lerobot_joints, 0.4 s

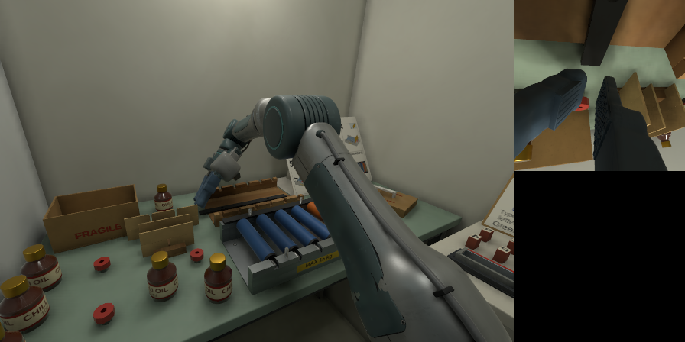R joints 7 52 56 35 92 -95, 684 58 41, -22 60 -77, -95 4 30, 14. Torso joints 22. Base. Camera 60 212 377, 82 -46 -34, -48 -88 3
{"j1.pos": 7.4, "j2.pos": 52.1, "j3.pos": 56.4, "j4.pos": 34.8, "j5.pos": 92.0, "j6.pos": -94.6, "grip.pos": 16, "t1.pos": 22.2, "forward.pos": 0.0, "left.pos": 0.0, "turn_left.pos": 0.0}

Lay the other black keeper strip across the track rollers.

{"j1.pos": 10.1, "j2.pos": 37.4, "j3.pos": 78.6, "j4.pos": 41.2, "j5.pos": 67.7, "j6.pos": -76.2, "grip.pos": 28, "t1.pos": 22.3, "forward.pos": -0.1, "left.pos": 0.0, "turn_left.pos": 0.0}
